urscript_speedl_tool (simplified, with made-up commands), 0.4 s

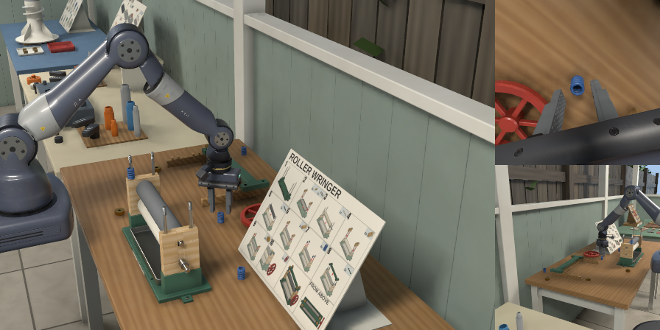R -82 853 1626, 0 100 0, -97 0 24, 36. Base. Camera 898, 0 41 91, 100 1 0

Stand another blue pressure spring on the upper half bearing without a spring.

speedl(in_tool([0.000, 0.002, 0.060, 0.00, 0.00, 0.00]), a=5)
rq_move(171)
set_base([0.000, 0.000, 0.000])
